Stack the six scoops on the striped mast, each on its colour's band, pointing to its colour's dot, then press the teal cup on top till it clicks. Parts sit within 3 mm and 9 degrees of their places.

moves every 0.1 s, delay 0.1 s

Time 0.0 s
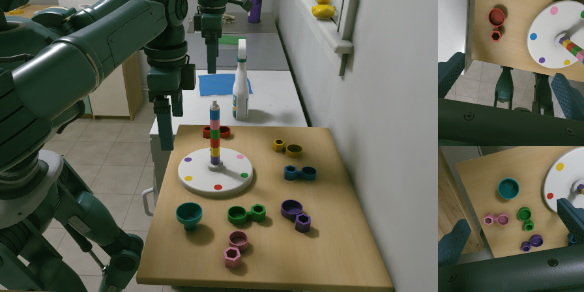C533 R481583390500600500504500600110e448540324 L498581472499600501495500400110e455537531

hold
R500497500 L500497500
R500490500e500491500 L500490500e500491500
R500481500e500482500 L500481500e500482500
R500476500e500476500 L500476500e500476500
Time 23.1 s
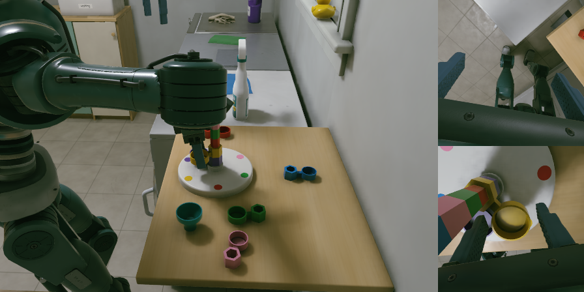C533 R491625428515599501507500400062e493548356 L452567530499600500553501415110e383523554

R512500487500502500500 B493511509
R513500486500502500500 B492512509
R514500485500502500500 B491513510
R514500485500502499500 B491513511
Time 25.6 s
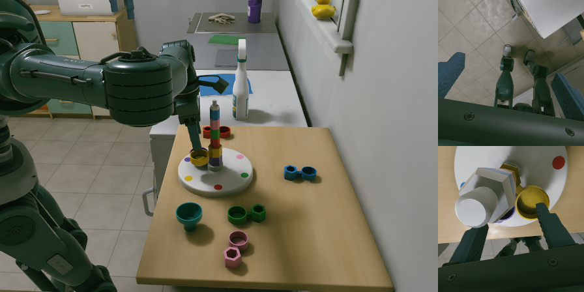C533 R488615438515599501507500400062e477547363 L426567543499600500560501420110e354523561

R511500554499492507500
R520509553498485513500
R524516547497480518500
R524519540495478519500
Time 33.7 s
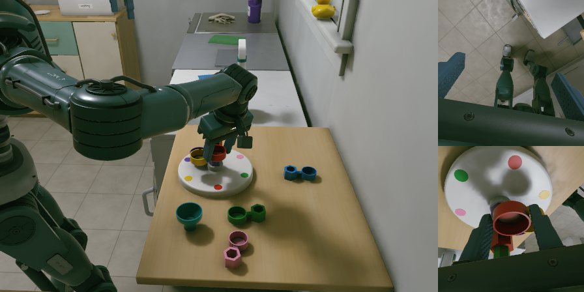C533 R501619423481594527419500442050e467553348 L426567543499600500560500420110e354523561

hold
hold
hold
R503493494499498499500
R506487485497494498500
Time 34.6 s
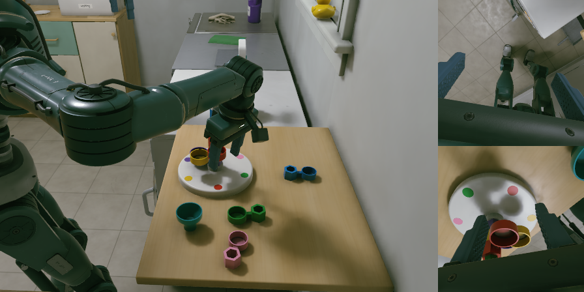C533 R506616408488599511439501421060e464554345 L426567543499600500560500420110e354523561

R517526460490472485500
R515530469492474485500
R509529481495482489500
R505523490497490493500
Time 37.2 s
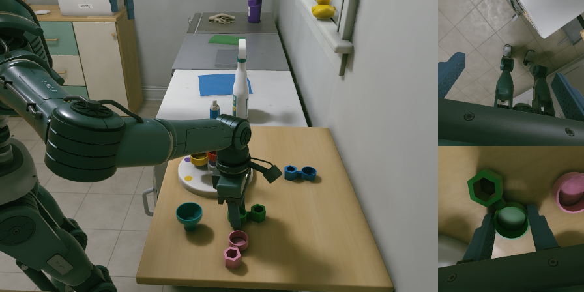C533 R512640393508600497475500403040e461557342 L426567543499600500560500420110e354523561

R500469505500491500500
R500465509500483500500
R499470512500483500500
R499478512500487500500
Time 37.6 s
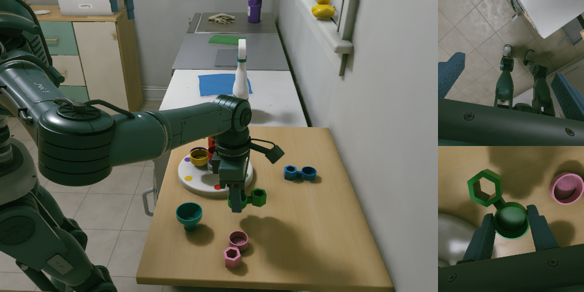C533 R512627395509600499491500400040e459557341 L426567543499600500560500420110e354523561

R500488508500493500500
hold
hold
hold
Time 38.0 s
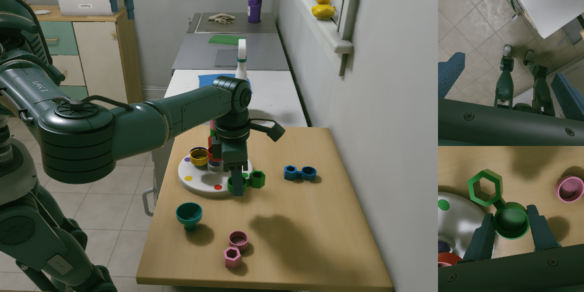C533 R512623398509600500499500400040e459556341 L426567543499600500560500420110e354523561

hold
R500491502500497500500
R500480505500493500500
R500474507500484500500
R500473507500474500500
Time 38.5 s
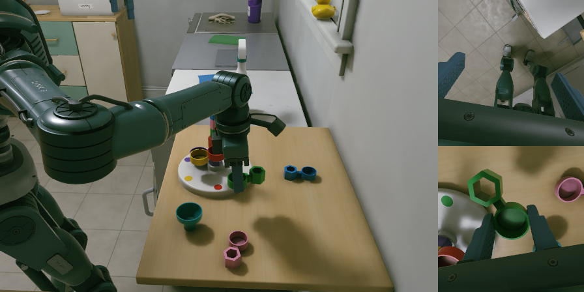C533 R512618399509600500506500400040e460556341 L426567543499600500560500420110e354523561

R500474507500467500500
R500474507500465500500
R500475508500465500500
R500476508500465500500
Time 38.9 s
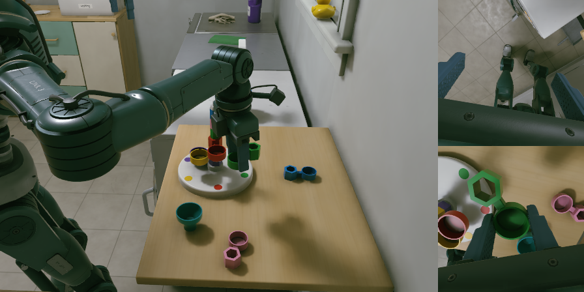C533 R512608402508600504546500411040e460555342 L426567543499600500560500420110e354523561

R500476508500464500500
R500476509500464500500
R500476510500464500500
R500477511500464500500
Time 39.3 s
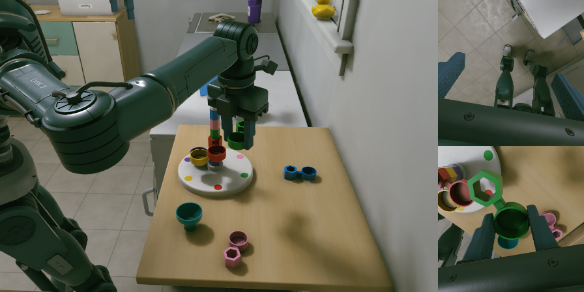C533 R512598405504600507583500445040e462554344 L426567543499600500560500420110e354523561

R500478512500464500500e509490511
R499479514500464500500e509488511
R499480516500464499500e510486513
R498482518500464499500e511489514
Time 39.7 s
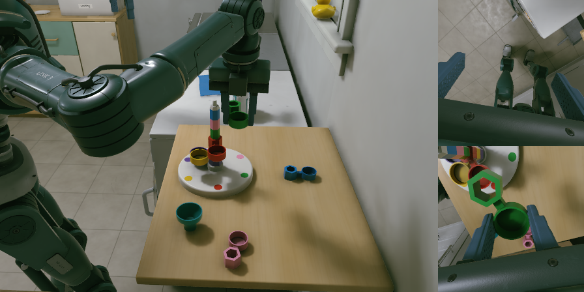C533 R512587411500600509600500500040e468548349 L426567543499600500560501420110e354523561

R498486520500465500500
R497491522500465500500
R498495523500466500500
R497499524500470500500
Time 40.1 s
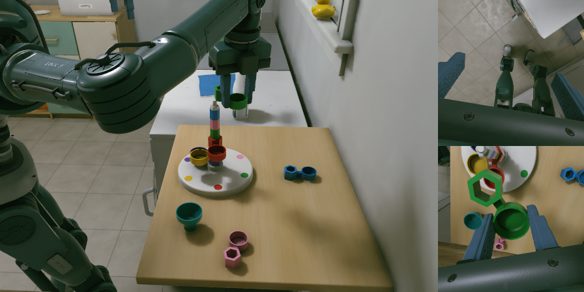C533 R511582419496600508590500544040e471545355 L426567543499600500560501420110e354523561

R498502524500479500500
R499503522500487500500
R500502513500494500500
R500501505
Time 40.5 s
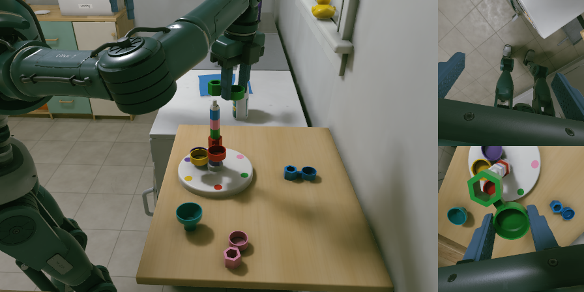C533 R510583430493600505570501572040e476543363 L426567543499600500560501420110e354523561

hold
hold
R499508501
R498516501
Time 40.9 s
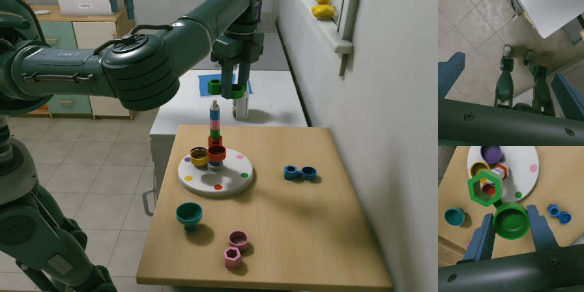C533 R510583430494600506569500572040e476543363 L426567543499600500560500420110e354523561

R498520500
R500518500
R500517500e499502498
R500517500e499501498
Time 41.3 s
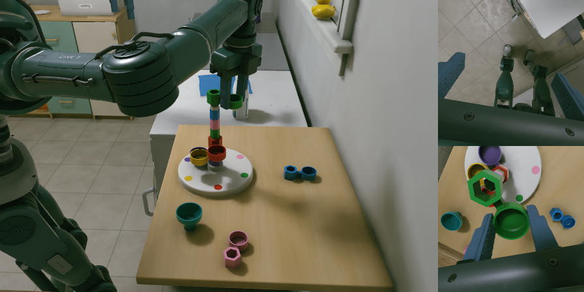C533 R510590430493600506569501572040e476545362 L426567543499600500560500420110e354523561

R500522500
R500528500
R500535500
R500536500
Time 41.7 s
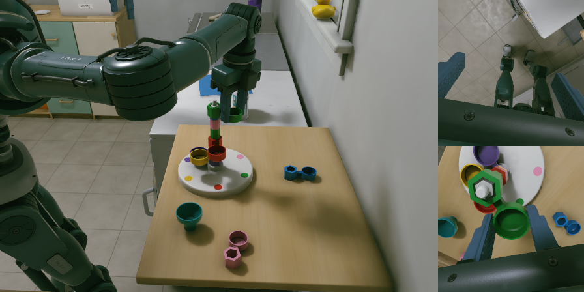C533 R510601430493600506569501572040e476548362 L426567543499600500560500420110e354523561

R500530500
R501521500
R500511500
hold
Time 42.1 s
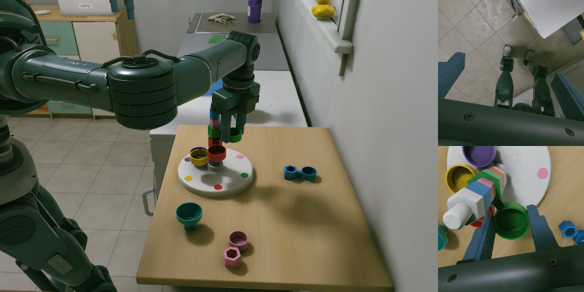C533 R510612430493600506569501572040e477550362 L426567543499600500560500420110e354523561

hold
R500500500499501500518
hold
R501500501500500500500
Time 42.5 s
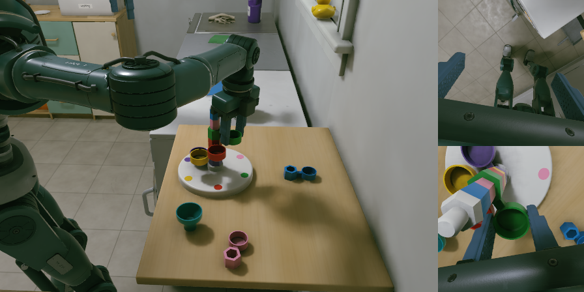C533 R510613430493600505570501572040e477550362 L426567543499600500560500420110e354523561

hold
hold
R500500500
hold
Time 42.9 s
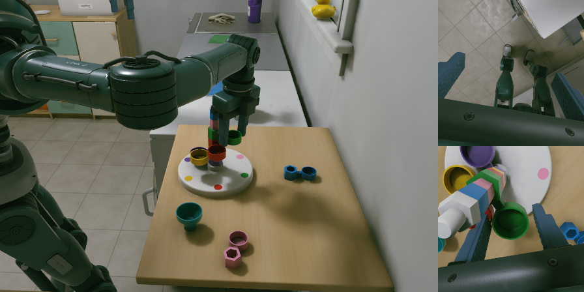C533 R510613430493600505570501572058e477550362 L426567543499600500560500420110e354523561

hold
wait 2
R501491497500501500500
R502483491500503500500
R505481479499509499500
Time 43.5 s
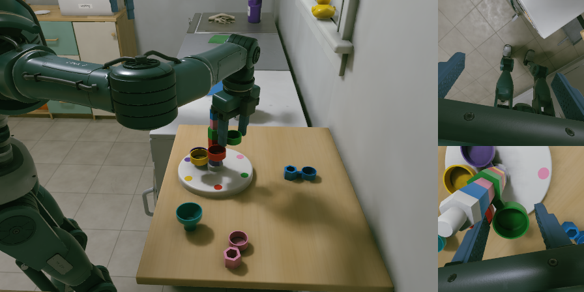C533 R510612430493600505570501572058e477550362 L426567543499600500560500420110e354523561

R507488466497516498500
R507499453496524497500
R505509445495530497500
R502517442494534497500
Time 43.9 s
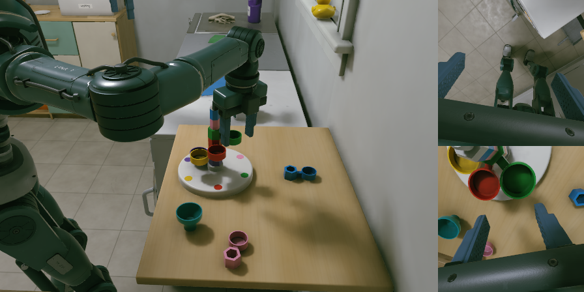C533 R513607417497600503584501555058e471551353 L426567543499600500560500420110e354523561

R499523442494534498500
R497527445494533499500
R497529447494533500500
R498531452494531500500
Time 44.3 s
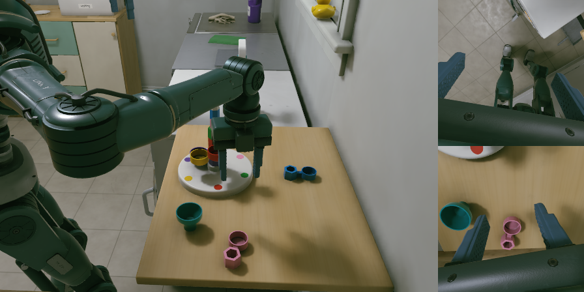C533 R513615393500600495600500509058e460556341 L426567543499600500560500420110e354523561

R498531458495526500500
R499527472496516500500
R500521485498508500500
R501512495
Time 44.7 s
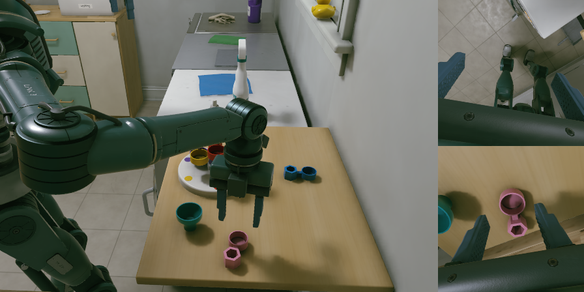C533 R512628375497599489596500472058e455557337 L426567543499600500560500420110e354523561

hold
R500500500
R500500500
R500501500
R500509502
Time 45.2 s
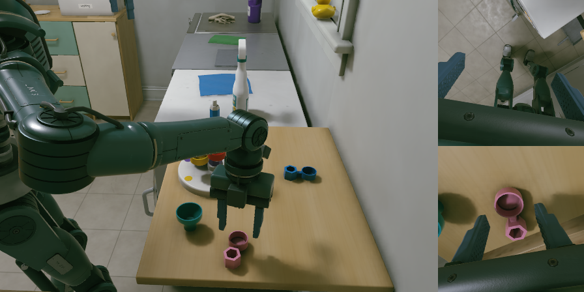C533 R512631374497599488595500470058e455557337 L426567543499600500560500420110e354523561

R499518503
R500522502
R500521501
R500513500
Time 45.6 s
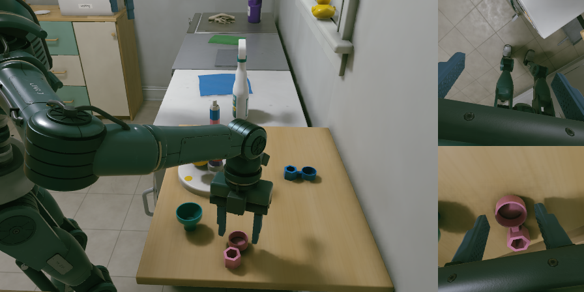C533 R512637375497599488595500470058e457557339 L426567543499600500560500420110e354523561

hold
R500500500
hold
R500500500500500500460
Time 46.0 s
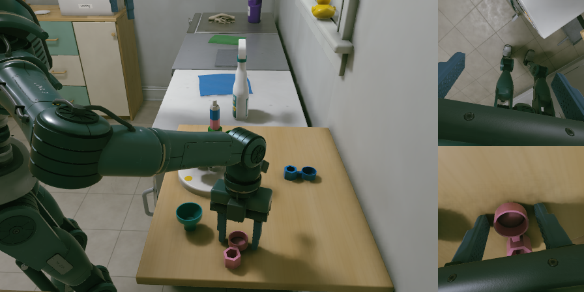C533 R512641375497599488595500470058e458557340 L426567543499600500560500420110e354523561

R500500500500500500460
R500500500500500500460
R500500500500500500460
R500500500500500500490
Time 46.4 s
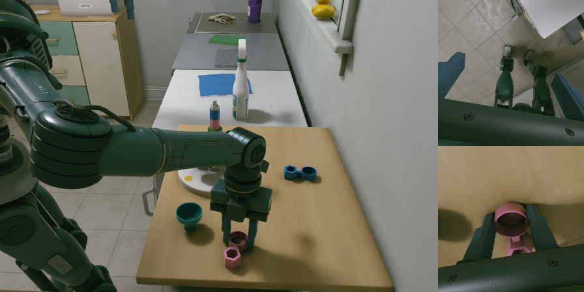C533 R512641375497599488595500470039e458557340 L426567543499600500560500420110e354523561

R500500500500500500490
R500498500500500500490
R500489500
R500479501500501500500
R499470505500509501500
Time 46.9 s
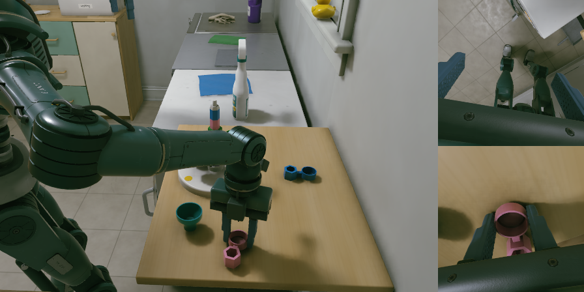C533 R512639375497599488595500470039e457557339 L426567543499600500560500420110e354523561

R499465509500517501500
R499469512500517500500
R499477512500513500500
R499489507
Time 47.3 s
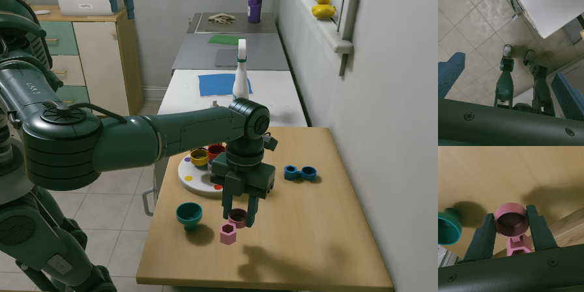C533 R511625379495599489588500452039e456556339 L426567543499600500560500420110e354523561

R500496503500502500500
hold
hold
R500491506
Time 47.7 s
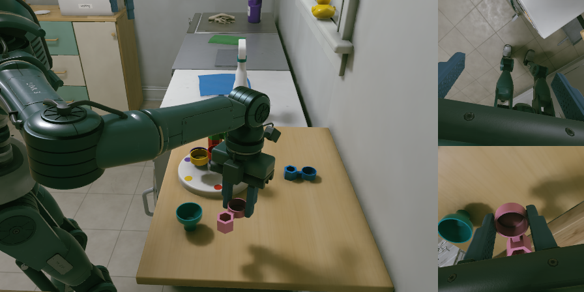C533 R511623380494599489586500448039e457556339 L426567543499600500560500420110e354523561

R499480514500501500500
R498469526500505500500
R498463536500508500500
R499459545500511500500
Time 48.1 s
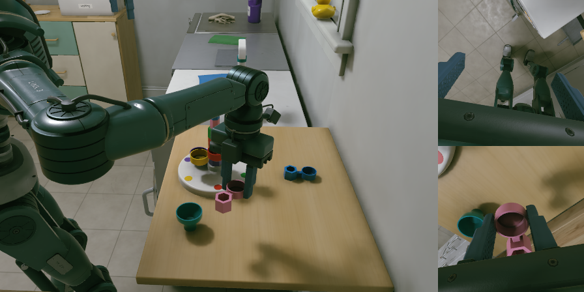C533 R511611390494599490582499443039e461555342 L426567543499600500560501420110e354523561

R500459548500513501500
R502460550500513501500e528485532
R503462552500513500500e527481535
R502465554500513500500
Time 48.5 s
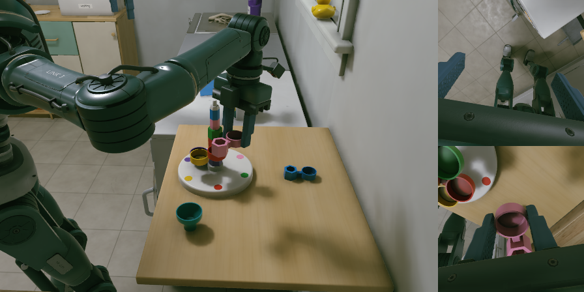C533 R511596408492599491572500430039e469552351 L426567543499600500560501420110e354522561

R500468555500513500500
R496474555500510500500
R493481553500507500500
R493490543
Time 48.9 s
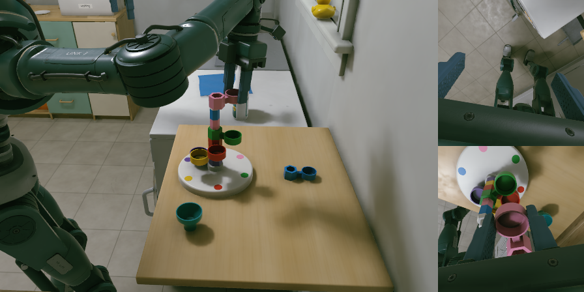C533 R510584431491599492559499420039e479544368 L426567543499600500560501420110e354523561

R496497530
R498500515
hold
R500500500
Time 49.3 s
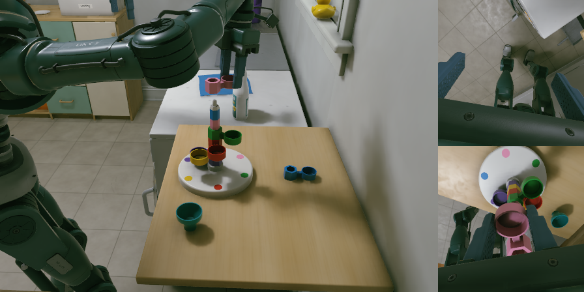C533 R509582442491599492558499419039e483542379 L426567543499600500560501420110e354523561

hold
R501502500
R502509500
R502517499499500500500
R502521499
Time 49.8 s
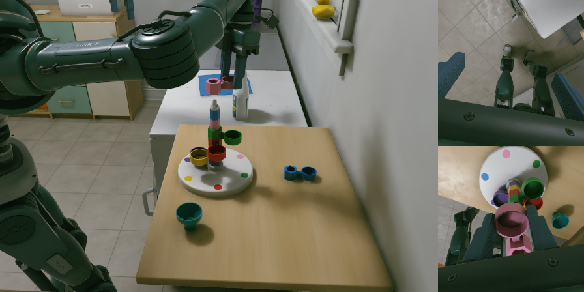C533 R509585442490599492558499419039e483543379 L426567543499600500560500420110e354523561

R501520500
R500519500
R500519500e499504496
R500525500e500506498
